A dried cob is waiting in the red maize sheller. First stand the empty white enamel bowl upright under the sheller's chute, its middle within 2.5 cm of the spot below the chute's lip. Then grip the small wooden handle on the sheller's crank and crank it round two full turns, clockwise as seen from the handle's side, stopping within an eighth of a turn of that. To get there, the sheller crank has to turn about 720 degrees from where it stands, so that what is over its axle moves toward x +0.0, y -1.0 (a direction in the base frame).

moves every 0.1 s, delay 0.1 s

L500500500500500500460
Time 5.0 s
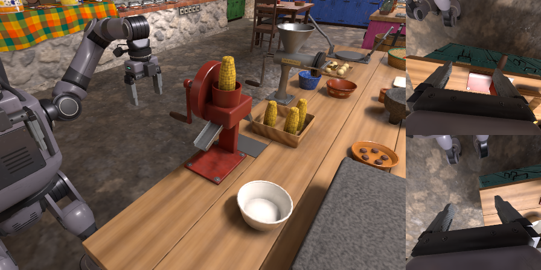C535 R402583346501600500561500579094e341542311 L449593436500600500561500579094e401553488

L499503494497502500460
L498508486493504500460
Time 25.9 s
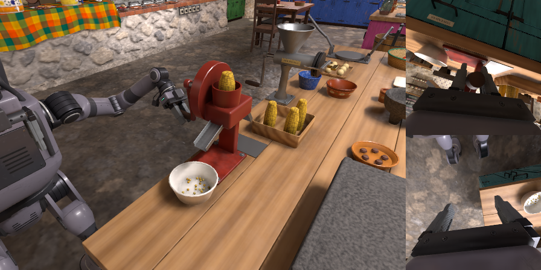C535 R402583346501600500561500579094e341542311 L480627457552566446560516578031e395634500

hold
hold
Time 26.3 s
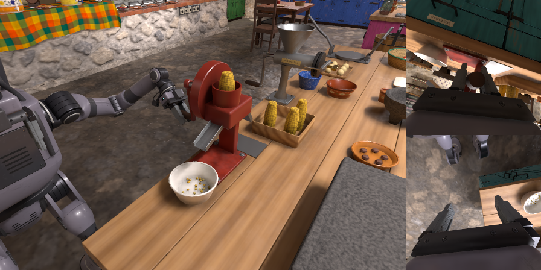C535 R402583346501600500561500579094e341542311 L481627458552566446560516578031e396633501

L528488536e521484501
L532481541e527479500
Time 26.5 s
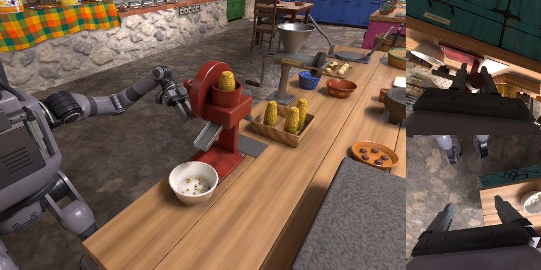C535 R402583346501600500561500579094e341542311 L485626464552566446561516578032e400630501

L531472540e528472500
L526464534e530468498
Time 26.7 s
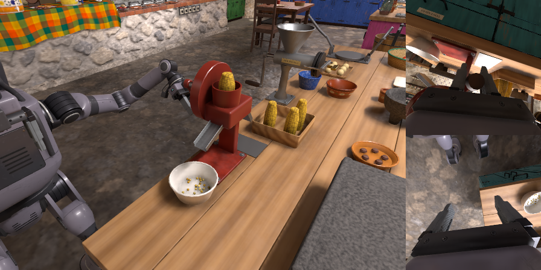C535 R401583346501600500561500579094e341542311 L491620471552566445561516577032e406624501

L520455526e531466495
L515449519
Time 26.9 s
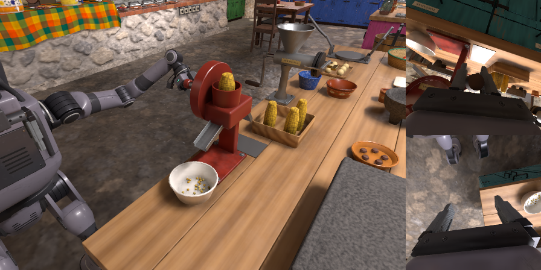C535 R402583346501600500561500579094e341542311 L496612477551567446561516578032e412617500

L510443512
L506439507
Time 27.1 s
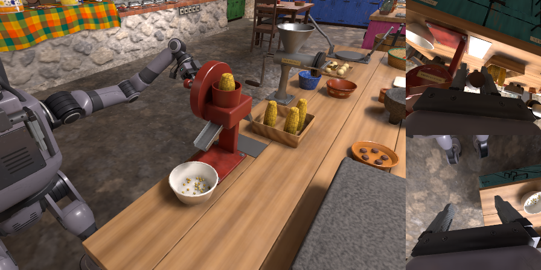C535 R402583347500600500561500579094e341542311 L499599482551567446561517578031e418609499

L501437500
L496438493
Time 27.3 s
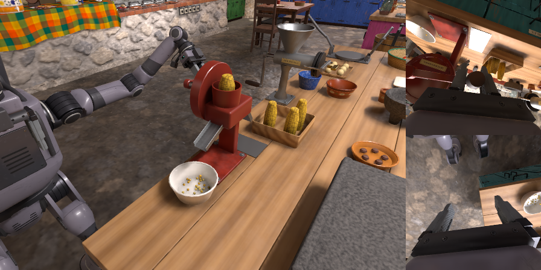C535 R402583347501600500561500579094e341542311 L499590483552567447560516579032e422601496

L491440485499499500500
L486442478
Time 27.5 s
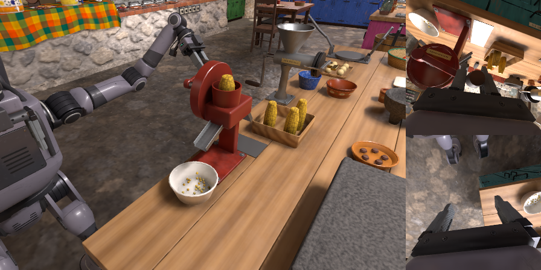C535 R402583347500600499561500579094e341542311 L498578481552567447559516579032e426594493

L480447471
L475452464e502478492
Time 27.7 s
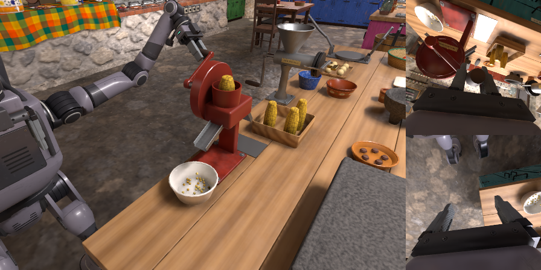C535 R402582347500600499561500579094e341542311 L494565476553566447559517579032e428588490

L470462457e499485497
L466472452e497495500
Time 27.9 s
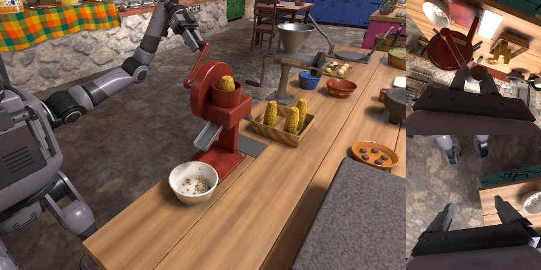C535 R402582347500600499561500579094e341542311 L488557469553566447559516579032e428584489

L465486450
L464497449
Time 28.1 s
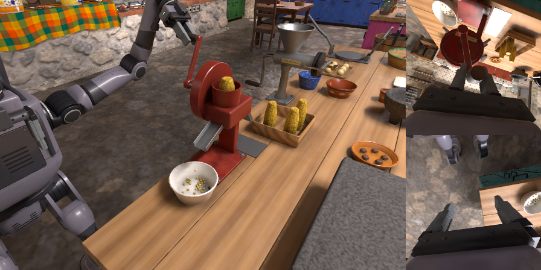C535 R402583347501600499561500579094e341542311 L483553462553566447559515579032e427584489

L465505450
L466508451498501501500
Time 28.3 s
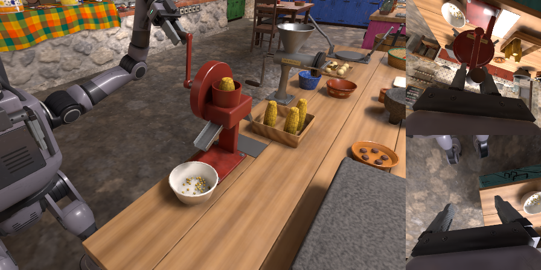C535 R402583347501600499561500579094e341542311 L475553452553566447559516579032e427586490

L466512452
L467516453
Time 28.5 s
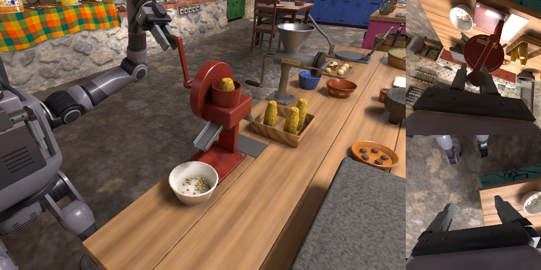C535 R402583347500600499561500579094e341542311 L468555443552566446560516578031e427588491

L470525457
L474534461
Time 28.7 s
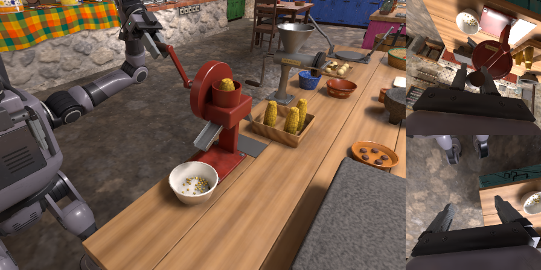C535 R402583347500600499561500579094e341542311 L462561435553566447559516579032e426591492

L480543470
L486549478
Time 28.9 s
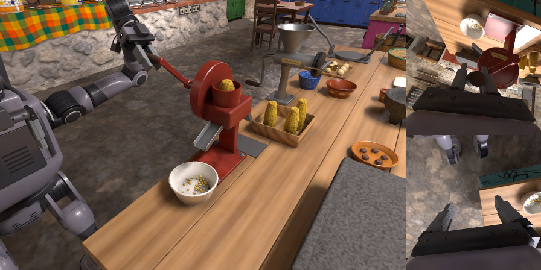C535 R402582347501600499561500579094e341542311 L458569429553566446560516578031e424597494

L492555485
L496559492e479540511
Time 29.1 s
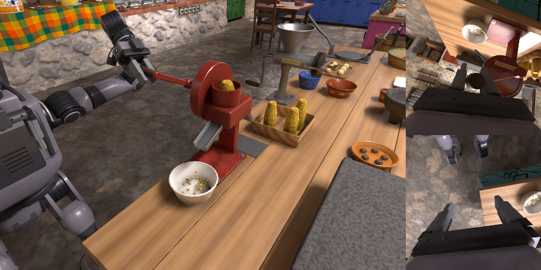C535 R401582346501600500561500579094e341542311 L455579425553565446560516579031e421604497

L502561499e475544510
L507561506e468545509
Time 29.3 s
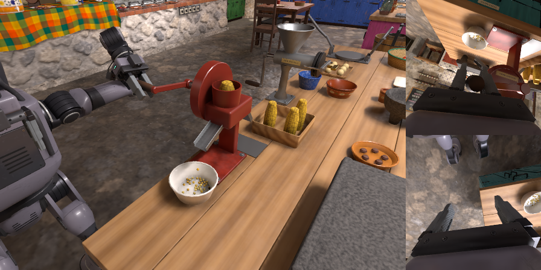C535 R401583346501600500561500579094e341542311 L453594423553565446561516578032e416613499

L514558515e461543508
L519555522e458540504
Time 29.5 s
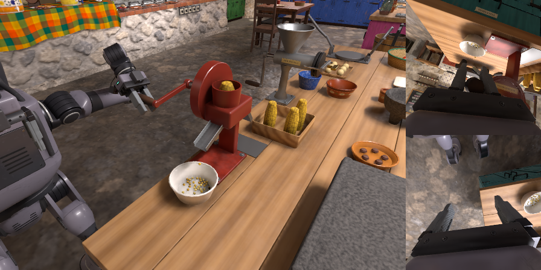C535 R401582346501600500561500579094e341542311 L454603424553565446561516578032e408622501

L525549530499498502500e460535501
L530543536e466528499
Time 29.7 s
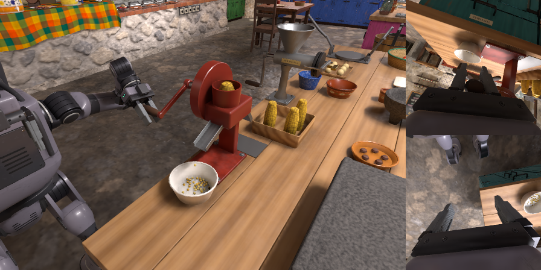C535 R401582346501600500561500579094e341542311 L457614428552566446561515578032e399630501

L534533542e475518498
L536524545e486510498
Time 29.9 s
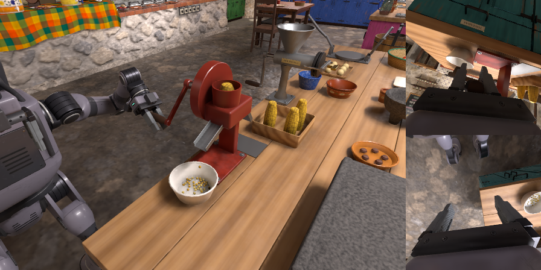C535 R401583346501600500561500579094e341542311 L463623434552566446561516578032e393635501

L535514544e496503499
L532507540e505498499
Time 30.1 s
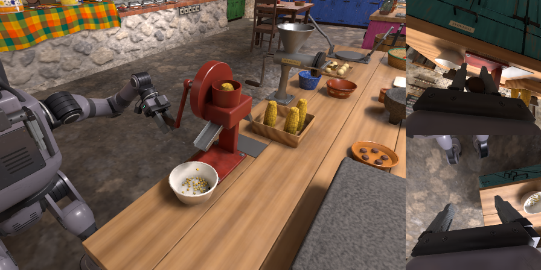C535 R402582346501600500561500579094e341542311 L471628445552566446560516578032e391636500

L524502531e507497500
L516501521
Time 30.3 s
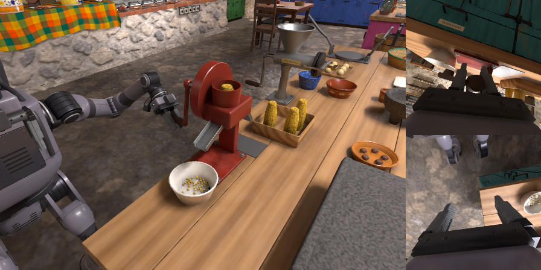C535 R402582346501600500561500579094e341542311 L476629451552566446560517578031e393635500

L509500512
L505499507
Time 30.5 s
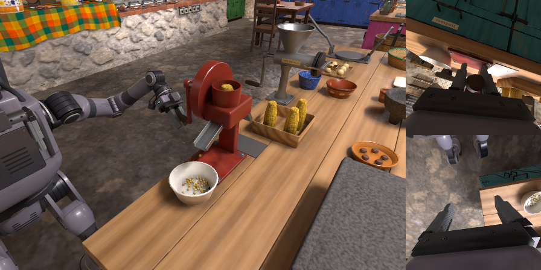C535 R402583346501600500561500579094e341542311 L478629453552566446560516578031e393635501

hold
hold
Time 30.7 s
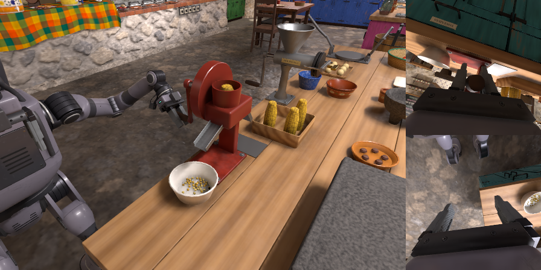C535 R402583346501600500561500579094e341542311 L478629454552566446560516578031e393635501

hold
hold
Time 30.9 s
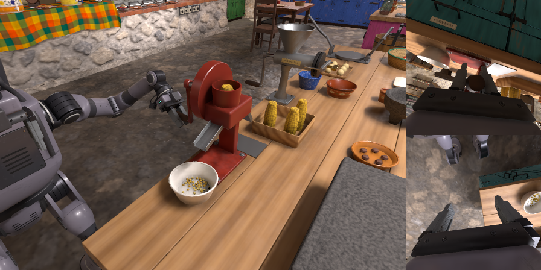C535 R402583346501600500561500579094e341542311 L478629454552566446560516578031e393635501

hold
L503499504498499501540
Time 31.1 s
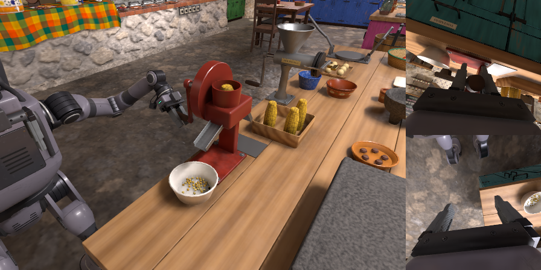C535 R402583346501600500561500579094e341542311 L478629454552566446560516578031e393635501

hold
hold
hold
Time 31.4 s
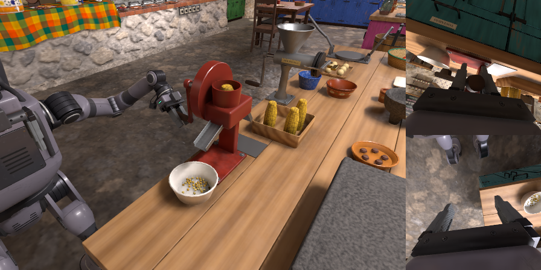C535 R402583346501600500561500579094e341542311 L479629455553566446560516579064e393634501

hold
hold
